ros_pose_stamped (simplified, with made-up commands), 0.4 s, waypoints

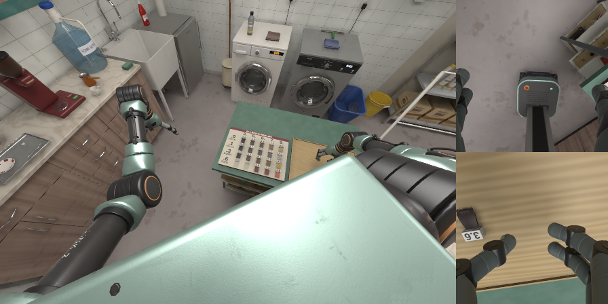R 250 -683 68, 9 -8 -99, 75 66 1, 34, tips 0 -26 146, 12 25 147, -12 25 147. L 615 91 251, 0 0 -100, 0 -100 0, 126, tips 0 75 145, 12 -74 147, -12 -74 147. Base. Head -24 60. Camera 115 -30 830, 45 -20 -87, -41 -91 0
right_pose: {position: {x: 0.2497, y: -0.6832, z: 0.0682}, orientation: {x: 0.414, y: 0.908, z: -0.020, w: 0.058}}
right_gripper: {position: 0.0340}
right_thumb: {thumb_x: 0.0000, thumb_y: -0.0262, thumb_z: 0.1457}
right_index: {index_x: 0.0115, index_y: 0.0250, index_z: 0.1468}
right_middle: {middle_x: -0.0115, middle_y: 0.0249, middle_z: 0.1468}
left_pose: {position: {x: 0.6148, y: 0.0911, z: 0.2512}, orientation: {x: -1.000, y: -0.001, z: 0.001, w: 0.001}}
left_gripper: {position: 0.1261}
left_thumb: {thumb_x: 0.0000, thumb_y: 0.0751, thumb_z: 0.1455}
left_index: {index_x: 0.0115, index_y: -0.0741, index_z: 0.1465}
left_middle: {middle_x: -0.0115, middle_y: -0.0741, middle_z: 0.1465}
base: {forward: 0.0000, left: 0.0000, turn_left: 0.000}
head: {pan: -0.419, tilt: 1.048}

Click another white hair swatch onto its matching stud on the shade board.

right_pose: {position: {x: 0.1951, y: -0.7551, z: 0.0570}, orientation: {x: 0.475, y: 0.875, z: -0.024, w: 0.093}}
right_thumb: {thumb_x: 0.0000, thumb_y: -0.0261, thumb_z: 0.1457}
right_index: {index_x: 0.0115, index_y: 0.0246, index_z: 0.1469}
right_middle: {middle_x: -0.0115, middle_y: 0.0254, middle_z: 0.1469}
left_pose: {position: {x: 0.6147, y: 0.0912, z: 0.2514}, orientation: {x: -1.000, y: -0.001, z: 0.001, w: 0.000}}
base: {forward: 0.0000, left: -0.0001, turn_left: 0.000}
